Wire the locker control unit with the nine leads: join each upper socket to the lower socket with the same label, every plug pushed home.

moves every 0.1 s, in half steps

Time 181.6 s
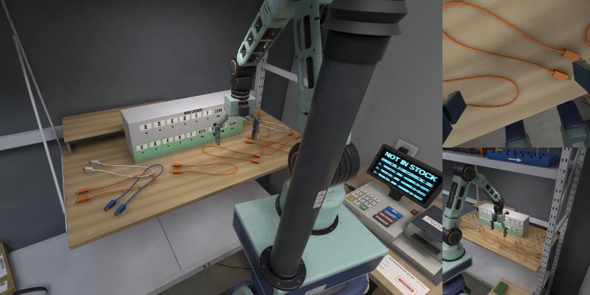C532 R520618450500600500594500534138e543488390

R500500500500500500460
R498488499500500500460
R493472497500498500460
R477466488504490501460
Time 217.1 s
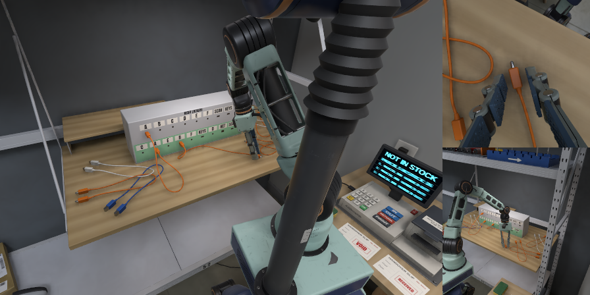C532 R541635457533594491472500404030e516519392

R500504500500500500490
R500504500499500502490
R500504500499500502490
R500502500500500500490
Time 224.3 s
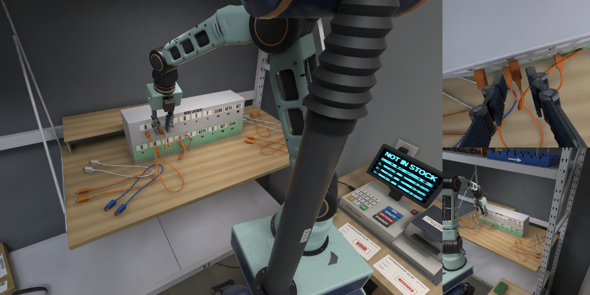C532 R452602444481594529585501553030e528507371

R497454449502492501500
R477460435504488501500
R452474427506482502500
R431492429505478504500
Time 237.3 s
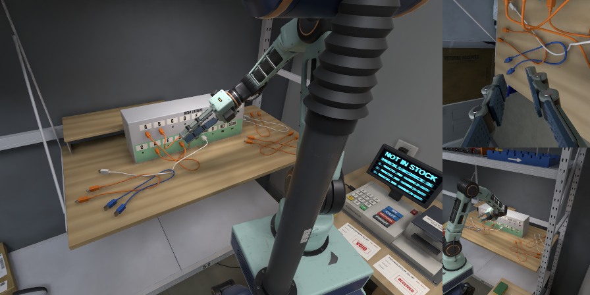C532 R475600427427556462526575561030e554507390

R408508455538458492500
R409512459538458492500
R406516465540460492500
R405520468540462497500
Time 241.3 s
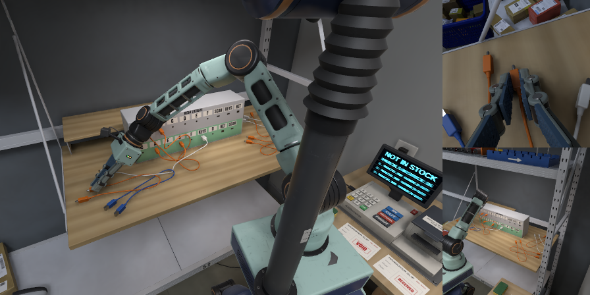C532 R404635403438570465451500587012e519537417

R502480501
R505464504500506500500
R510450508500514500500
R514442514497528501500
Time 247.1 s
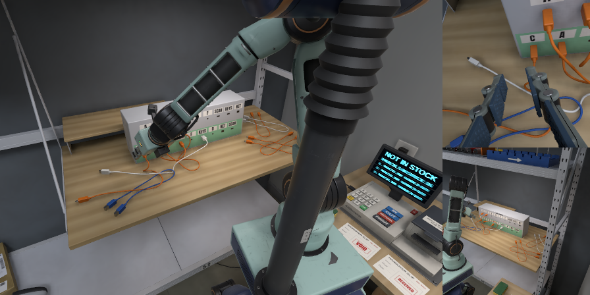C532 R440612417448570549569501572030e543505380

R482506469494440500500
R486506475496446500500
R493506480496460499500
R495506485497472497500
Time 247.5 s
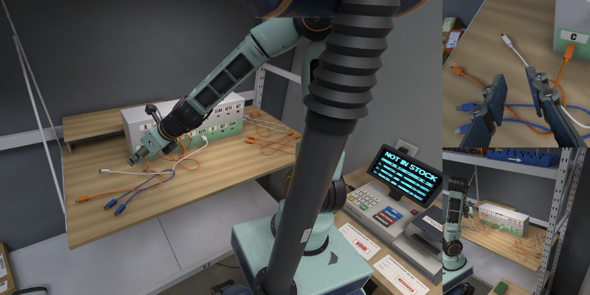C532 R437613411435572524538503593030e547504380

R491502485497474497500e483496474
R491500485497474497500e478496470
R487496478500464496500
R492502473499450491500
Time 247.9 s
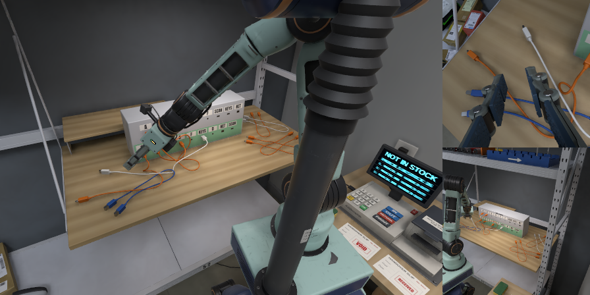C532 R435613407433574508516504599030e543504376

R490504470498444488500
R490504466501442487500
R491500464505442487500
R493498465507442488500
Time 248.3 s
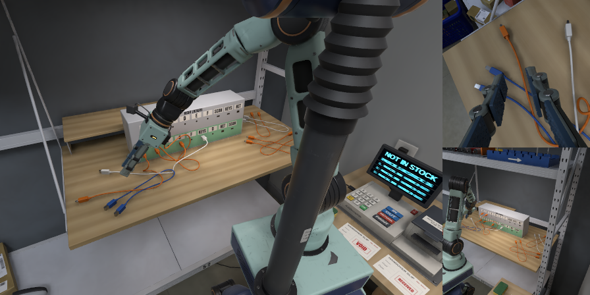C532 R433614401441579484478504598030e538507382

R495498464509442489500
R495498464509442489500
R493498463511444489500
R494500465513444490500
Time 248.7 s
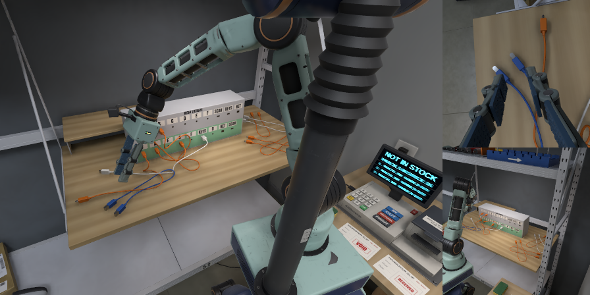C532 R432613393460586468439501579030e530511388

R495504464513444490500
R494508465514444493500
R495516470513448494500
R497524475513454494500
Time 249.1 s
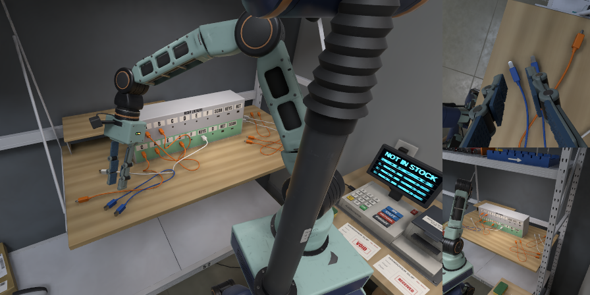C532 R431614386481591464412500547030e521516391

R497530481510470497500
R497534486505484498500
R500524494
hold
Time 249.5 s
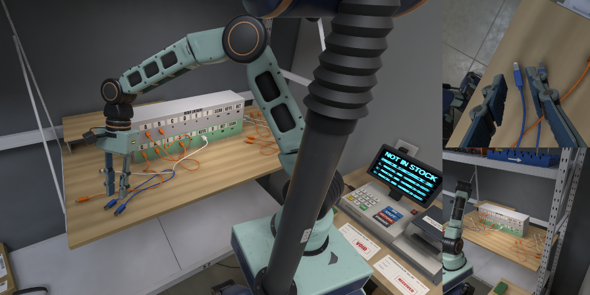C532 R430621382491594467404501529030e516519391

hold
hold
R503522503500506500500
R507542505500512500500
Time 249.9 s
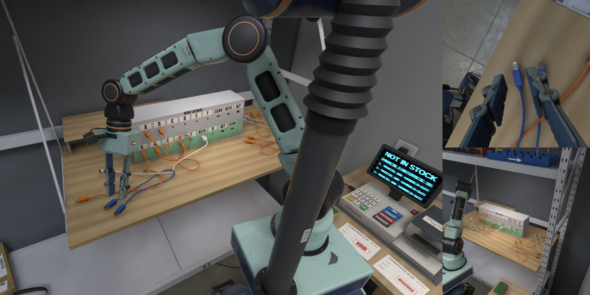C532 R430621382490594467404500529030e516519392

R507550505500510500500
R503546503
R501538503500502500500
R500526500
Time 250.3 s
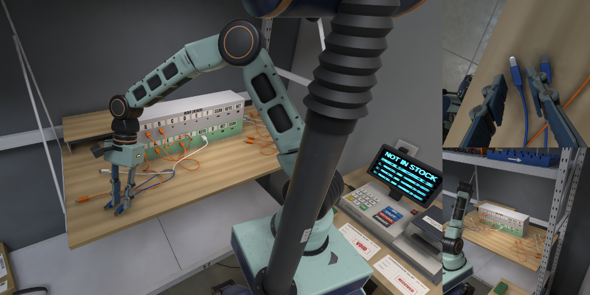C532 R431632383489594467406501535030e514522394

R500516500
R500510500
hold
hold
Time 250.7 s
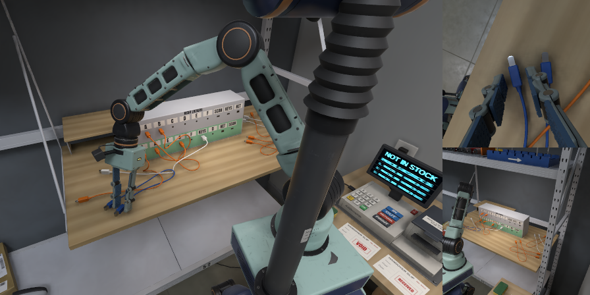C532 R431635383488594467406500535030e513522395

R500502500500500500470
hold
hold
R501502498500500500500
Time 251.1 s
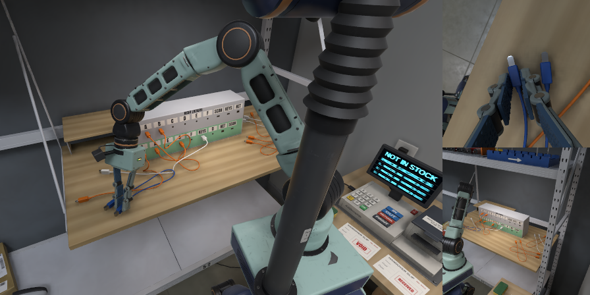C532 R431635383488594467406500535013e513523395

R500500500
hold
R499492502
R497480503
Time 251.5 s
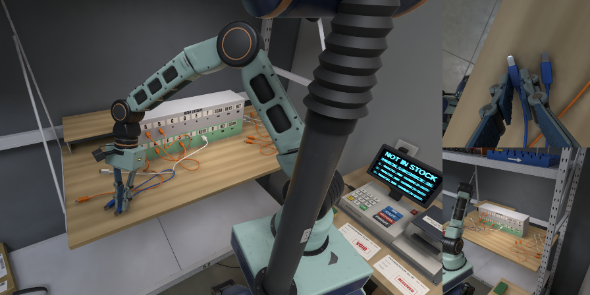C532 R431635384488594467406500535012e513522394

R493468508500502500500
R488460514500508500500
R485460520500516500500
R484468519500528500500
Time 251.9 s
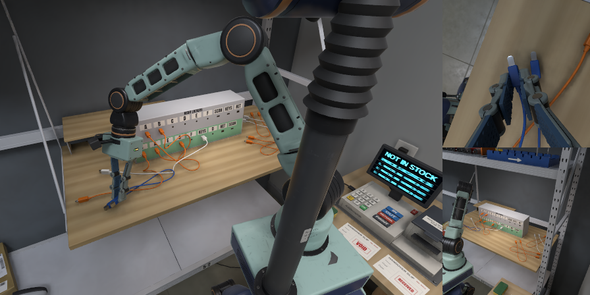C532 R430628386486594468408500539012e515520393

R482478519500534500500
R480484522500536500500
R480488524500536500500
R480492524500536500500
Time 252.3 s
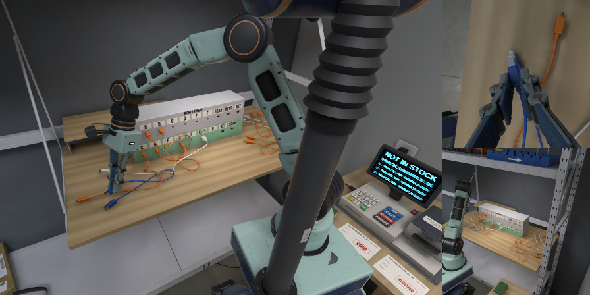C532 R425623391478594473423500563012e517518390

R477498525500536500500
R479502526500536500500
R479504526502536501500e492498482
R480508524502536501500e490500481
